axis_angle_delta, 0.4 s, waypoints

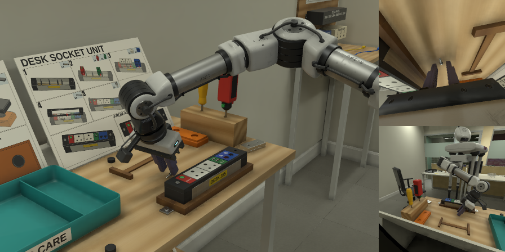R 705 312 825, 22 -42 -88, 89 45 1, 22. Base. Camera -115 748 1281, 80 -48 -35, -51 -86 1

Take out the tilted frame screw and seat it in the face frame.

position: 0.4 -0.8 1.2; rotation: 0.89 0.46 0.00 27.5
